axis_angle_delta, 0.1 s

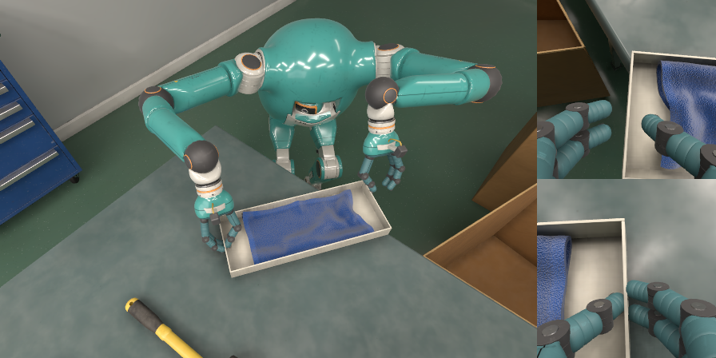R 673 -327 32, 46 10 -88, 20 -98 -1, 0, tips 0 -8 145, 12 7 146, -12 7 146. L 575 83 94, 45 10 -89, 22 -98 1, 25, tips 0 22 145, 12 -21 147, -12 -21 147. Camera 1039 -243 773, -60 5 -80, 9 100 -1

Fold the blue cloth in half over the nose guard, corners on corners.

right position: 0.4 -2.1 0.0; gripper: 0.0; thumb: 0.0 0.8 -0.3; index: 0.0 -0.7 -0.2; middle: 0.0 -0.5 -0.2
left gripper: 2.6; thumb: 0.0 0.0 0.0; index: 0.0 0.0 0.0; middle: 0.0 -0.1 0.0
